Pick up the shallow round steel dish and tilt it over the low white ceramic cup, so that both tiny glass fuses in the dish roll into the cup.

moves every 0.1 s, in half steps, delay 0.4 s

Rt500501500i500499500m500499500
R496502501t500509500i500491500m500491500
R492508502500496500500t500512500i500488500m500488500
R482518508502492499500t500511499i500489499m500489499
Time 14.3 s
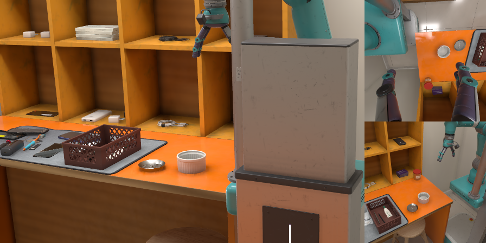C516 R522573659500600500412500548106t500437622i510562623m490562623e572530617

R473526513504488499500t500508499i500490499m500490499
R459538517506478498500t500506500i500489500m500489500
R448550523508470498500t500506500i500488500m500488500
R439562526509460495500t500506500i500488500m500488500
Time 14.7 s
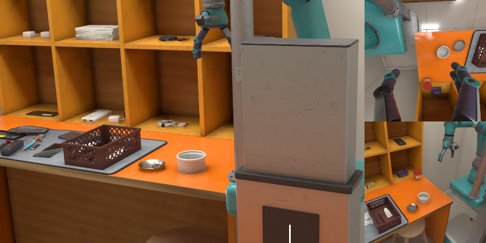C516 R521574659500600500412500547095t500444623i510554624m490554624e571530618

R432572530513450494500t500507500i500488500m500488500
R430578530514444491500t500508500i500488500m500488500
R433578527513442489500t500509500i500488500m500488500
R437578526512442490500t500509500i500488500m500488500
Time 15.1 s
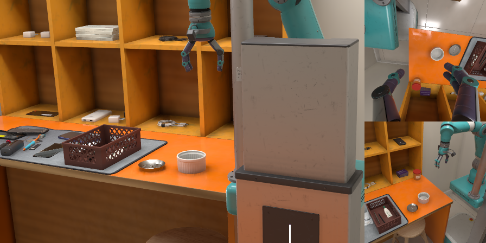C516 R511584664502600505404501529070t500454622i510539623m490539623e565532622

R441578525513442488500t500509500i500488500m500488500
R445578524512442486500t500512500i500493500m500493500
R446580521512442484500t500512500i500495500m500495500
R446582523511442482500t500512500i500496500m500496500
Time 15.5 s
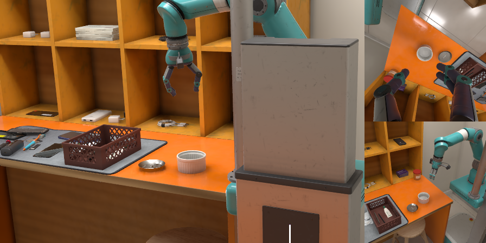C516 R496601670506599515401508488047t500464622i510525623m490525623e551539627

R448584523510442480500t500504499i500496499m500496499
R450590522510442478500t500514495i500487496m500487496
R452596519510444478500t500503499i500498499m500498499
R457594518508452479500t500512496i500493497m500493497
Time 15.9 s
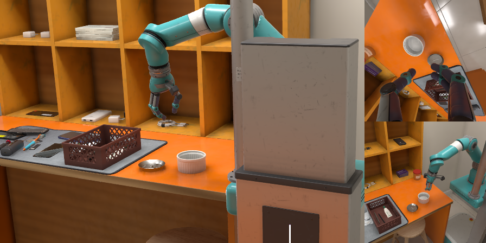C516 R484619675509596527417522449025t500477622i510516623m490516623e538549631

R463586516507460481500t500499502i500505502m500505502
R471574513506468486500t500503500i500499500m500499500
R480560509505478490500t500496503i500505502m500505502
R487542506503486495500i500504501m500504501
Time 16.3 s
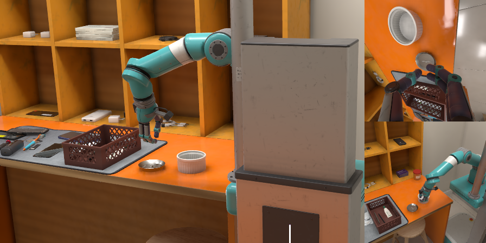C516 R474639680512592537450538422008t500486620i510509621m490509621e526565633

R491526505501492497500
R497514503
R498504501500498500500t500499500
hold
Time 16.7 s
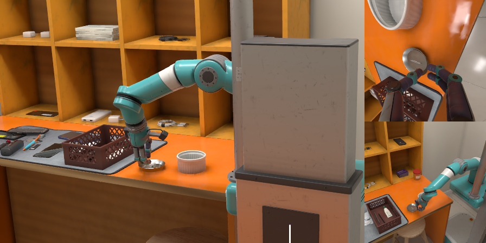C516 R468654682514589543471545415009t500488621i510511622m490511622e519582634

hold
hold
R501502502
R501506504
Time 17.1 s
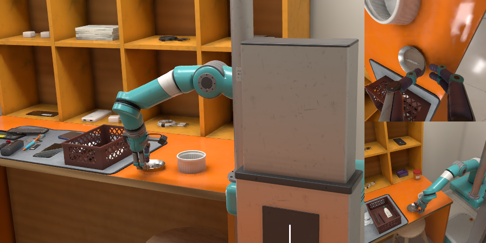C516 R467657683513589543474545415013t500486622i510514623m490514623e518586634

R501510504
R501510504
R501510504
R502510506
R502510506
R501510504
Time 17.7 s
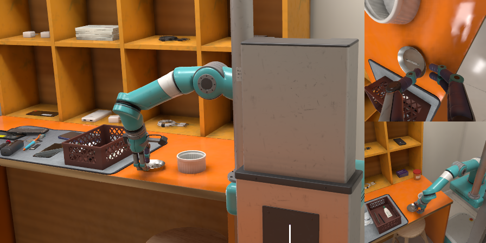C516 R467658683513589543474545415014t500485622i510514623m490514623e518587635

R501510502
R501508502
R501508504
R501510504t500501500
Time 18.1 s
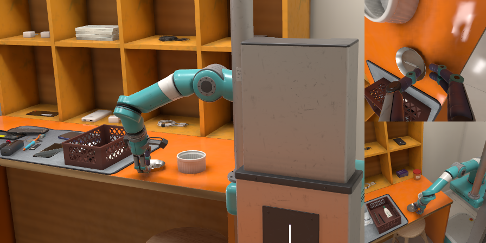C516 R467660684513589543474545415014t500485622i510514623m490514623e517589635

R500500500t500505500i500497501m500497501
hold
Rt500505500i500497501m500497501
Rt500505500i500495500m500495500
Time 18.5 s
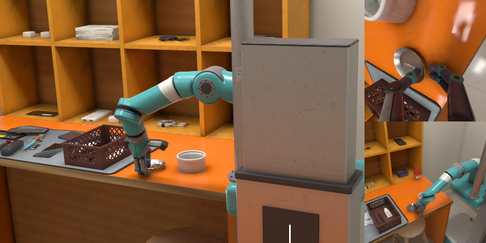C516 R468662685513589543474545415013t500485622i510513622m490513622e517590636

Rt500505500i500495500m500495500
Rt500505500i500494500m500494500
Rt500504498i500497498m500497498
R502502499t500517490i500487493m500487493
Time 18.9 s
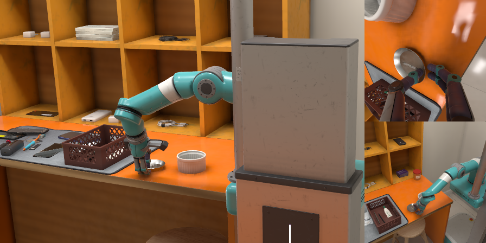C516 R467662685513589543474545415006t500490622i510510623m490510623e517590636

Rt500527480i500479487m500479487
R500502500t500529477i500476485m500476485
Ri500476485m500476485
hold
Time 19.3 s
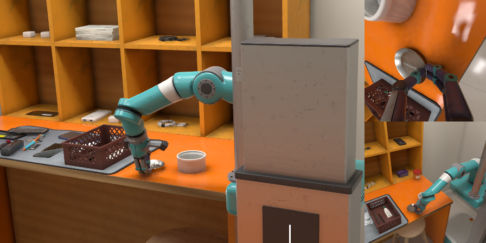C516 R467662685513589543474545415000t500493623i510506624m490506624e517590636

Rt500527479
hold
hold
R502494499
